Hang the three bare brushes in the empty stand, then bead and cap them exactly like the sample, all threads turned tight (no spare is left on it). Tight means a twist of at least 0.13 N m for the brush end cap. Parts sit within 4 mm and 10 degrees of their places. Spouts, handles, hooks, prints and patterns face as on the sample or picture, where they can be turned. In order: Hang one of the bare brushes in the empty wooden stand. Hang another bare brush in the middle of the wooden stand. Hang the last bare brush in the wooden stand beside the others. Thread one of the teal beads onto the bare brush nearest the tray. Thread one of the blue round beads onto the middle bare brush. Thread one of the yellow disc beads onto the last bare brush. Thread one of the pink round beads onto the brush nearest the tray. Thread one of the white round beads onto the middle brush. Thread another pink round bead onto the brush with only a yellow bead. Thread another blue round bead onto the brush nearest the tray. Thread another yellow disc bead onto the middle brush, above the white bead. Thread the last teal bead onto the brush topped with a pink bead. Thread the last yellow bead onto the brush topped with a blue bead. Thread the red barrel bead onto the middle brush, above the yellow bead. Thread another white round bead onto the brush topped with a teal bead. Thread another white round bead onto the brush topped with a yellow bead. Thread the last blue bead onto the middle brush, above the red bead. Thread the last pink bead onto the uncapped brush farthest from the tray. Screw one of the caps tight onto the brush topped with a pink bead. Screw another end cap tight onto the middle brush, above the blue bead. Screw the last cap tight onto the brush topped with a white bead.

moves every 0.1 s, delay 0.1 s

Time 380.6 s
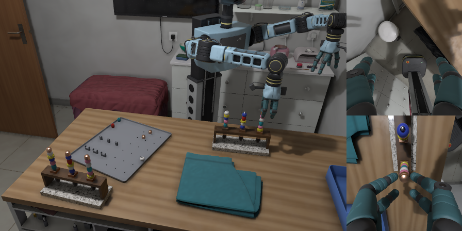C531 R599654507500600500502500600021t518482631i519518631m481518631r481482631e535602551 L682630572500600500416500445112t519566631i519434631m481434631r481566631e678595646

R494499512500422500500e490500499
R492499511501423500500
R491499509501423500500
R489499508501422500500
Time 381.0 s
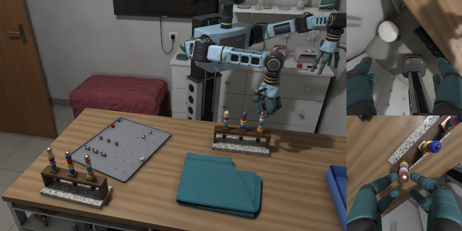C531 R597654511500600500427500568021t518482631i519518631m481518631r481482631e531602551 L682630572500600500416500445112t519566631i519434631m481434631r481566631e678595646

R488500505501422500500
R487499503500422499500
R487500500500423499500
R488499498500423500500e493503499
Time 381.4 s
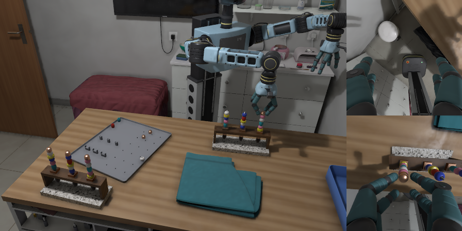C531 R594654512500600500400500491021t518482631i519518631m481518631r481482631e526604550 L682630572500600500416500445112t519566631i519434631m481434631r481566631e678595646

R489499495500422500500e497502499
R490499493500422500500
R492499492500422500500
R494500490500422500500
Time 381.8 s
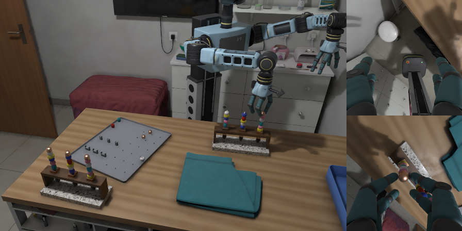C531 R591654510500600500432500427021t518482631i519518631m481518631r481482631e525605550 L682630572500600500416500445112t519566631i519434631m481434631r481566631e678595646

R497500489500422500500
R499500489500424500500
R501499491500433500500
R502499493500445500500
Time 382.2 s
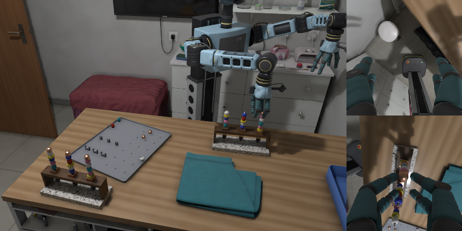C531 R589654506500600500518500402021t518482631i519518631m481518631r481482631e526607550 L682630572500600500416500445112t519566631i519434631m481434631r481566631e678595646

R502499496500464500500
R501499499500480500500
hold
hold
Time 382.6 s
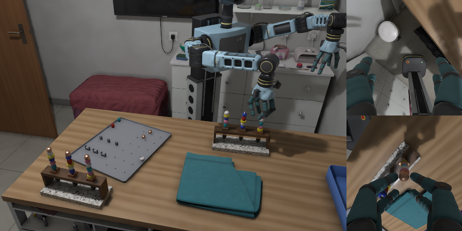C531 R590654505500600500555500416021t518482631i519518631m481518631r481482631e528607550 L682630572500600500416500445112t519566631i519434631m481434631r481566631e678595646

hold
hold
Rt500506500i500496500m500495500r500504500
hold
R499500502500501500500t500506499i500496500m500495500r500505500
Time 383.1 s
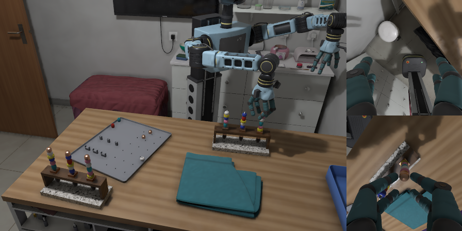C531 R590654505500600500556500417019t518483631i519518631m481518631r481482631e528607550 L682630572500600500416500445112t519566631i519434631m481434631r481566631e678595646

Rt500501499i500501500m500495500r500505500
R499500502500502500500t500502499i500499500m500499500r500501500
R499500502500504500500t500513495i500482493m500484493r500516493
R499499502500511500500t500523488i500466480m500470480r500530481
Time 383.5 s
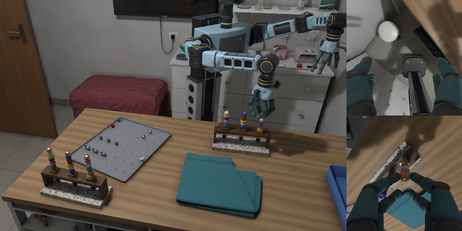C531 R590654505500600501555500416015t518486631i519517631m481512631r481488631e528607550 L682630572500600500416500445112t519566631i519434631m481434631r481566631e678595646

R498499504499520500500t500529482i500457469m500463471r500537471
R498499506499530500500t501527483i500459470m500469475r500531476e497495501
R498499508500538500500t501527484i500458470r500531476
R498499508500543500500i500458469m500469475
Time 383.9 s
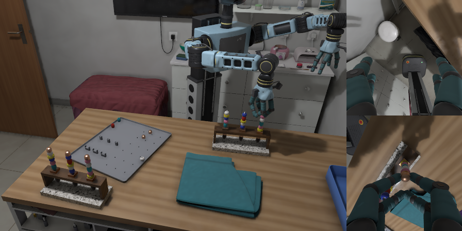C531 R590654505500600500540500408010t518489630i519515631m481504627r481495627e527607550 L682630572500600500416500445112t519566631i519434631m481434631r481566631e678595646

R499499509500545500500r500531475
R499499509500546500500
R500499509500546500500
R501499508500546500500
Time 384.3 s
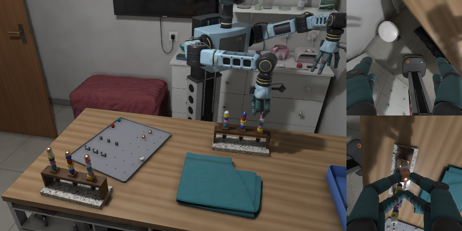C531 R589654508500600500494500400010t519489630i519515631m481504627r481495627e525606550 L682630572500600500416500445112t519566631i519434631m481434631r481566631e678595646

R502499508500546500500
R503499508500546500500
R504499508500546500500
R505499507500546500500
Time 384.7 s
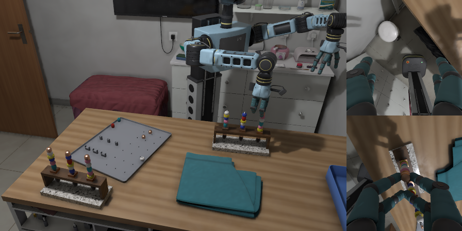C531 R590654510500600500442500418010t519489630i519515631m481504627r481495627e524605550 L682630572500600500416500445112t519566631i519434631m481434631r481566631e678595646

R505499506500546500500
R506499505500547500500e507496501
R506499505500547500500e508495501
R506499504500547500500
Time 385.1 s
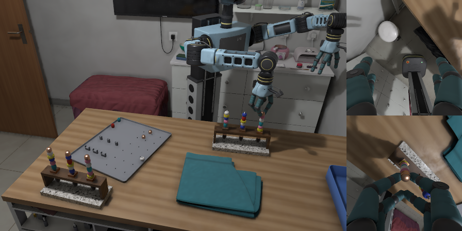C531 R592654511500600500413500450010t519489630i519515631m481504627r481495627e525605550 L682630572500600500416500445112t519566631i519434631m481434631r481566631e678595646

R506499503499545500500i500457468
R505499502499537500500
R499499501500496500500
hold
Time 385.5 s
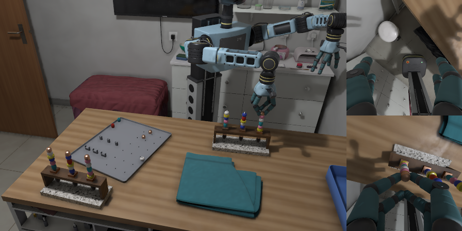C531 R594654512500600500400500499010t518489630i519515631m481504627r481495627e527604550 L682630572500600500416500445112t519566631i519434631m481434631r481566631e678595646

hold
hold
hold
R501499502500507500500
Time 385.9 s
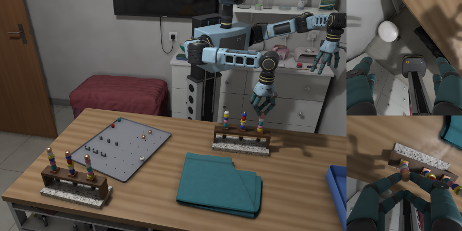C531 R593654512500600500401500483009t519489630i519515631m481504627r481495627e527604550 L682630572500600500416500445112t519566631i519434631m481434631r481566631e678595646

R502499502500517500500
R504499502500528500500
R505499501500534500500
R505499501499533500500
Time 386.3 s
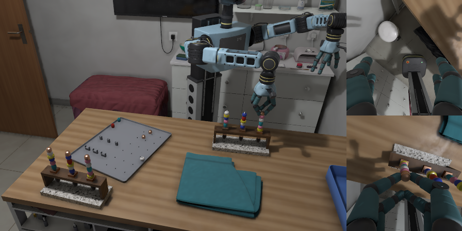C531 R594654512500600501400500501010t519489630i519515631m481504627r481495627e528604550 L682630572500600500416500445112t519566631i519434631m481434631r481566631e678595646

R504500501499529500500
R502500501500519500500
R501499501500511500500
Rt500526485i501457467
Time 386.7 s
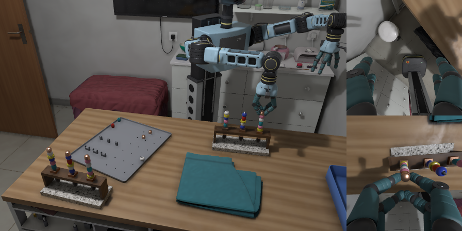C531 R595654512500600500404500528010t518489630i519515631m481504627r481495627e529604550 L682630572500600500416500445112t519566631i519434631m481434631r481566631e678595646

hold
hold
hold
R500499501500509500500
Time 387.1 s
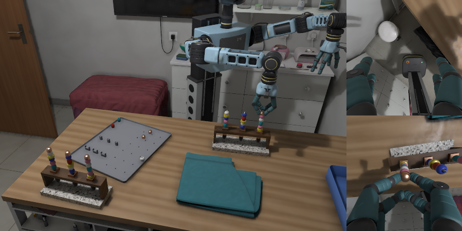C531 R595654512500600500405500531010t517489630i519515631m481504627r481495627e529604550 L682630572500600500416500445112t519566631i519434631m481434631r481566631e678595646

R502499500500518500500
R503499499500528500500
R504500498500535500500
R504500497499540500500t501519488i500471479m500470478r500530478e509496502
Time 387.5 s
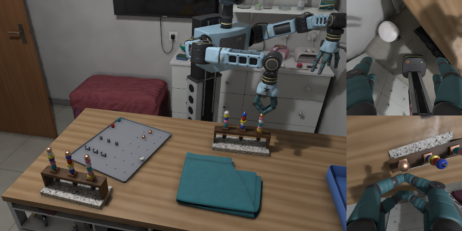C531 R596654512500600501413500549000t518495627i519505627m481504627r481495627e530604550 L682630572500600500416500445112t519566631i519434631m481434631r481566631e678595646

R504500497499541500500t501518489i500474482m500472480r500528480
R504499497499536500500t501494504i500505505m500506504r500495504
R502499499500525500500t501502500i500494498m500493497r500507497
Rt500495503i500505503m500505503r500495503
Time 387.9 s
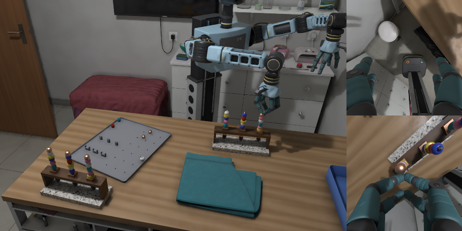C531 R598655510500600500440500580000t518493629i519507629m481506629r481493629e532602551 L682630572500600500416500445112t519566631i519434631m481434631r481566631e678595646

Ri500504502r500496502
hold
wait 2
Rt500490500i500509500m500509500r500491500
Rt500491500
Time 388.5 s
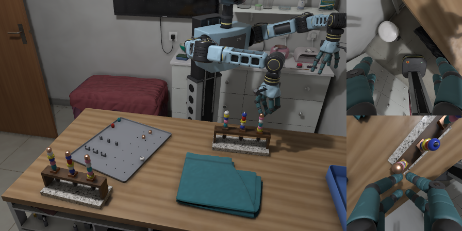C531 R598654510500600500446500584005t518490631i519510631m481510631r481490631e533602551 L682630572500600500416500445112t519566631i519434631m481434631r481566631e678595646

R499499501500499500500t500492500
Rt500497500
Rt500499500
R499500502500499500500
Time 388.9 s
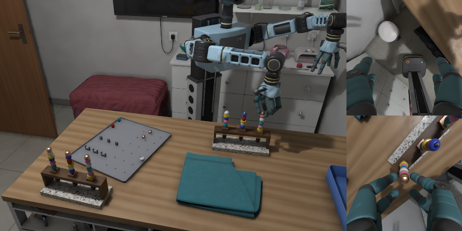C531 R598654510500600500445500584022t518481631i519519631m481518631r481481631e533602551 L682630572500600500416500445112t519566631i519434631m481434631r481566631e678595646

R499500502500498500500t500501500
R499500502500495500500
R498499503500486500500
R497499504500473500500
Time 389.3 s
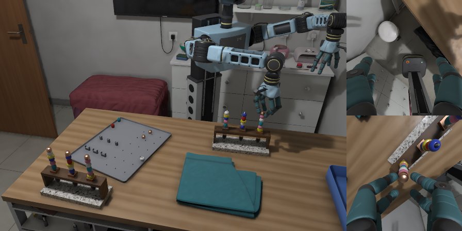C531 R598655510500600500444500583022t518481631i519519631m481519631r481481631e532602551 L682630572500600500416500445112t519566631i519434631m481434631r481566631e678595646

R495499506500459500500
R493499506500450500500
R493499506500450500500
R493499504500457500500
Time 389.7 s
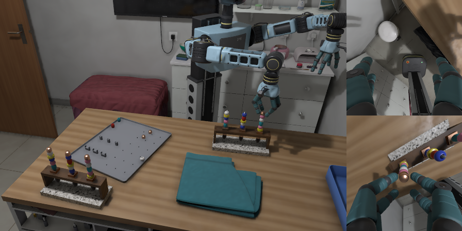C531 R596654511500600500414500551021t518481631i519519631m481519631r481481631e530603551 L682630572500600500416500445112t519566631i519434631m481434631r481566631e678595646

R495500503500471500500
hold
hold
hold
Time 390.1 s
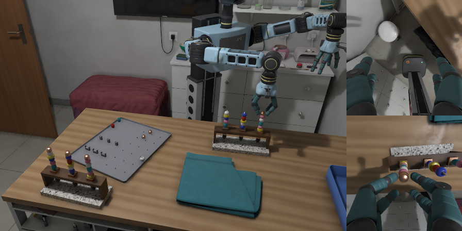C531 R595654512500600500403500522021t518481631i519519631m481519631r481481631e529604550 L682630572500600500416500445112t519566631i519434631m481434631r481566631e678595646

hold
hold
Rt500505500i500495500m500495500r500505500
R500499502
R500499502500501500500t500505500i500495500m500495500r500505500
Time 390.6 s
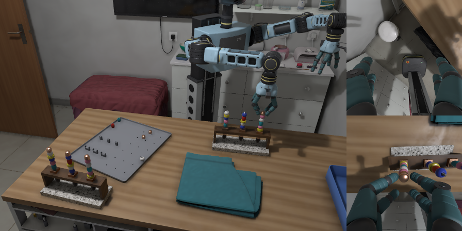C531 R595655512500600500402500522015t518485631i519516631m481516631r481484631e529604550 L682630572500600500416500445112t519566631i519434631m481434631r481566631e678595646

Rt501500500i500499500m500495500r500505500
Rt500503499i500495499m500496499r500504499
R500499501500501500500t500508497i500487495m500489496r500510496
R500499501500502500500t500513495i500480491m500483492r500516492
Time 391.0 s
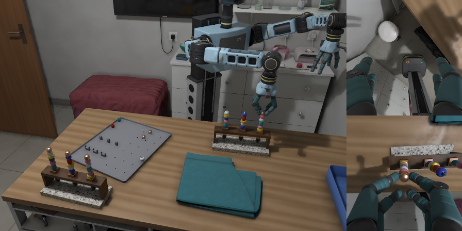C531 R595654512500600500403500522013t519486631i519515631m481510630r481490630e529604550 L682630572500600500416500445112t519566631i519434631m481434631r481566631e678595646

R500499501500504500500t500514494i500479490m500484492r500516492
R501499501500510500500t500515494i500478490m500487493r500514493
R502499500500517500500
R503499500500526500500t500514494
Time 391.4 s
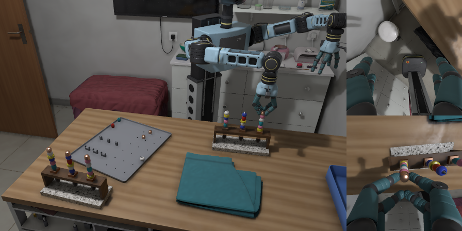C531 R596654512500600501405499531011t518487631i519514631m481505628r481494628e529604550 L682630572500600500416500445112t519566631i519434631m481434631r481566631e678595646

R504499499499531500500
R504499499499531500500
R503499499499527500500
R502499500500518500500m500486493r500514493
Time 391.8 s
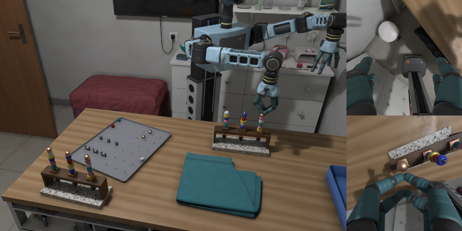C531 R597654511500600500417500556000t518494628i519505628m481505628r481494628e531603551 L682630572500600500416500445112t519566631i519434631m481434631r481566631e678595646

Rt500508497
Rt500497502i500502501m500501501r500498501
R499500501t500502500i500494498m500494498r500506498
Rt500496502i500505503m500505502r500496502
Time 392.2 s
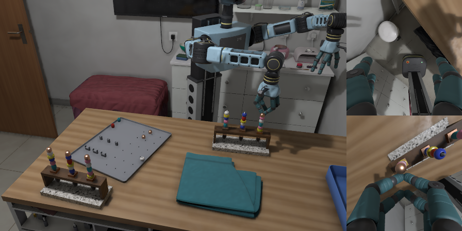C531 R597654511500600501424499565000t518492629i519506629m481506629r481493629e532603551 L682630572500600500416500445112t519566631i519434631m481434631r481566631e678595646

R499499501t500499501i500501501m500499500r500500501
Rt500498501i500502501m500501501r500499501
Rt500495501i500506501m500505501r500495501
R500499502500499500500t500491501i500510501m500510501r500490501
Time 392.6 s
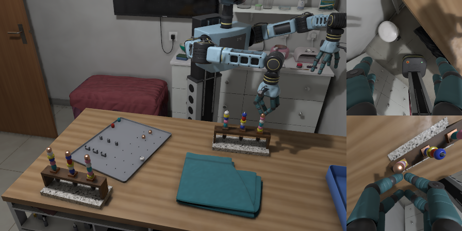C531 R597654511500600501424499566001t518490630i519508630m481507630r481492630e532603551 L682630572500600500416500445112t519566631i519434631m481434631r481566631e678595646

Ri500510501m500511501r500490501
Rt500495500
R499500501500499500500m500504500
R499500501500498500500
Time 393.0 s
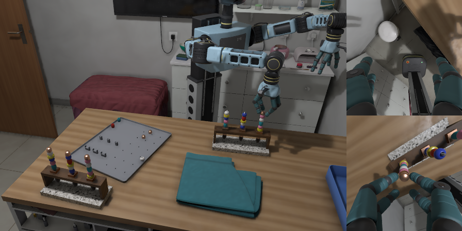C531 R597654511500600501424499565020t518482631i519518631m481518631r481482631e532603551 L682630572500600500416500445112t519566631i519434631m481434631r481566631e678595646

R498500501500497500500
R497499502500489500500
R496499503500478500500
R494499504500463500500
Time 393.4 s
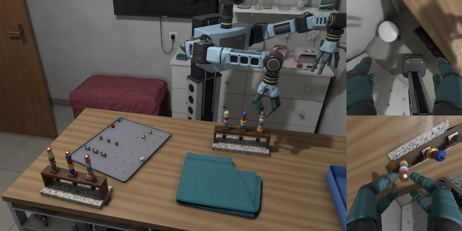C531 R597654511499600501420499560021t518481631i519518631m481519631r481481631e531604551 L682630572500600500416500445112t519566631i519434631m481434631r481566631e678595646

R492499505500451500500
R491500504500449500500
R492500503500454500500
R494500502500467500500
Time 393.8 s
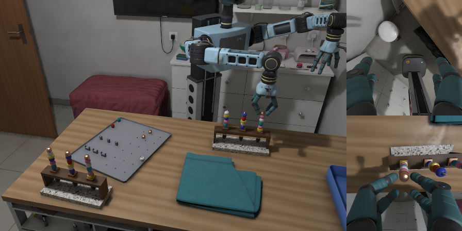C531 R595654512499600500401499516021t518481631i519518631m481519631r481481631e529604550 L682630572500600500416500445112t519566631i519434631m481434631r481566631e678595646

hold
R498499501500491500500
R499499501
hold
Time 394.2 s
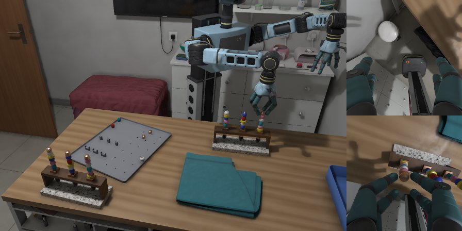C531 R594654512499600500400499493021t518481631i519518631m481519631r481481631e527605550 L682630572500600500416500445112t519566631i519434631m481434631r481566631e678595646

hold
Rt500502500i500497500m500498500r500503500
R499500502500501500500t500505500i500495500m500495500r500506500
Ri500495500
Rt500505500i500495500m500495500r500506500
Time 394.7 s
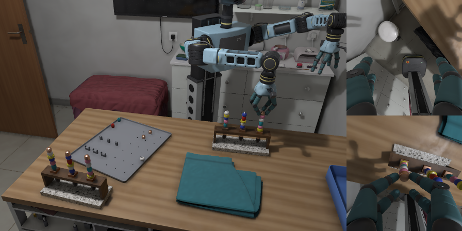C531 R594654512499600500400499493015t518485631i519516631m481515631r481486631e527605550 L682630572500600500416500445112t519566631i519434631m481434631r481566631e678595646

R500499501500501500500t500499500i500499500m500495500
Rt500503499i500494498m500496499r500505498
R500499501500502500500t500509496i500486494m500490495r500511494
R500500502500504500500t500515494i500479490m500484491r500517491
